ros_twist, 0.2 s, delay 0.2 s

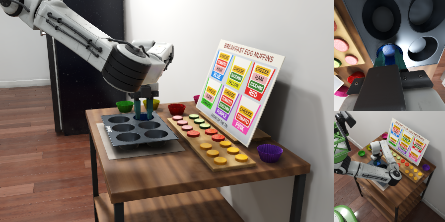R 637 159 38, 0 0 -100, -96 -28 0, 30. Base. Camera 699 -1043 442, 1 95 -31, 100 -1 0

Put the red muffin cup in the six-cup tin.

twist: {linear: {x: 0.001, y: 0.000, z: 0.009}, angular: {x: 0.00, y: 0.00, z: 0.00}}
gripper: {position: 0.020}
cmd_vel: {linear: {x: 0.000, y: 0.000}, angular: {z: 0.00}}
